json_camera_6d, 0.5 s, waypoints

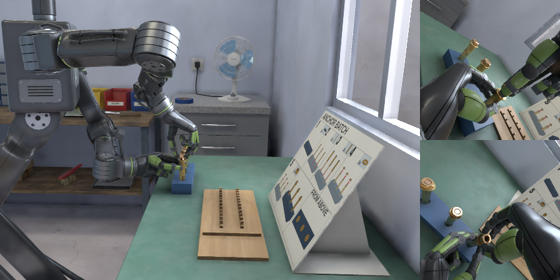R -82 40 1237, -3 98 21, 97 -2 23, 15, tips 15 30 124, 24 61 126, 6 58 125, -10 40 66, -21 40 59. L -90 79 1250, 97 20 -17, -21 22 -95, 12, tips 16 -32 124, 24 -58 126, 7 -59 125, -10 -43 56, -22 -42 51. Base. Camera 441, 2 -97 -23
{"right": {"position": [-0.082, 0.040, 1.237], "rotation": [-0.226, -0.212, 0.951, 0.974, -0.020, 0.227], "gripper": 0.015, "thumb": [0.015, 0.030, 0.124], "index": [0.024, 0.061, 0.126], "middle": [0.006, 0.058, 0.125], "ring": [-0.010, 0.040, 0.066], "little": [-0.021, 0.040, 0.059]}, "left": {"position": [-0.090, 0.079, 1.250], "rotation": [0.154, -0.954, -0.257, -0.210, 0.222, -0.952], "gripper": 0.012, "thumb": [0.016, -0.032, 0.124], "index": [0.024, -0.058, 0.126], "middle": [0.007, -0.059, 0.125], "ring": [-0.010, -0.043, 0.056], "little": [-0.022, -0.042, 0.051]}, "base": [0.000, 0.000, 0.000]}

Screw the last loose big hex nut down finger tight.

{"right": {"position": [-0.083, 0.040, 1.241], "rotation": [0.693, -0.125, 0.710, 0.720, 0.170, -0.673], "gripper": 0.000, "thumb": [0.017, 0.050, 0.118], "index": [0.022, 0.051, 0.122], "middle": [0.006, 0.050, 0.121], "ring": [-0.010, 0.040, 0.062], "little": [-0.021, 0.040, 0.056]}, "left": {"position": [-0.090, 0.080, 1.251], "rotation": [0.157, -0.953, -0.258, -0.211, 0.223, -0.952], "gripper": 0.000, "thumb": [0.016, -0.049, 0.119], "index": [0.022, -0.048, 0.122], "middle": [0.006, -0.052, 0.122], "ring": [-0.010, -0.043, 0.055], "little": [-0.021, -0.041, 0.052]}, "base": [0.000, 0.000, 0.000]}
